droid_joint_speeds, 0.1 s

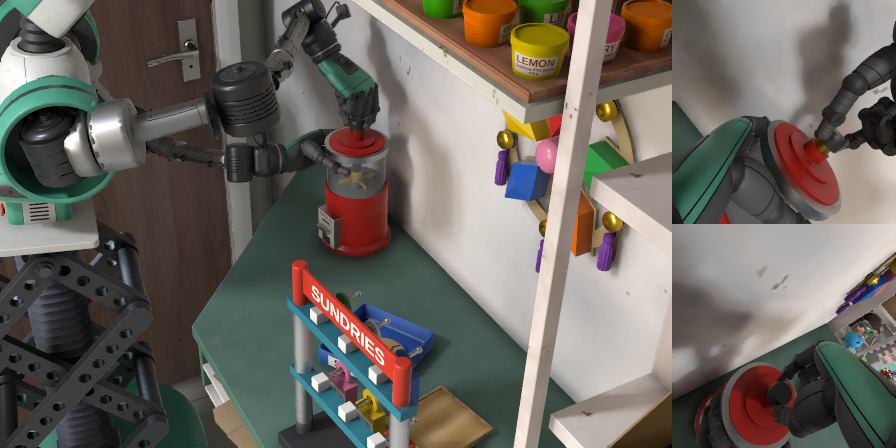R joints 107 13 -96 78 67 -103 111, 572 -43 267, 2 1 -100, 63 -77 0, 11, tips 10 29 124, 18 64 125, 7 45 63, -10 42 56, -22 42 51. L joints 31 10 -57 101 -48 -70 155, 566 -38 192, 84 -52 -15, -52 -85 0, 96, tips 13 14 122, 21 -111 120, 4 -110 125, -13 -109 121, -29 -104 103. Torso joints 281. Base. Camera 72 -1568 1147, 24 79 -57, 96 -29 0

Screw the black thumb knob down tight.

[-0.02, -0.11, 0.00, -0.19, 0.03, -0.07, 0.01, 1.00, 0.010, -0.004, 0.001, -0.006, 0.009, 0.004, 0.000, 0.000, 0.000, 0.000, 0.000, 0.000, 0.000, 0.000, 0.000, 0.00, 0.01, 0.01, 0.00, 0.01, 0.01, 0.00, 0.01, 0.000, 0.000, 0.000, 0.000, 0.000, 0.000, 0.000, 0.000, 0.000, 0.000, 0.000, 0.000, 0.000, 0.000, 0.000, -0.001, 0.000, 0.000, 0.00]
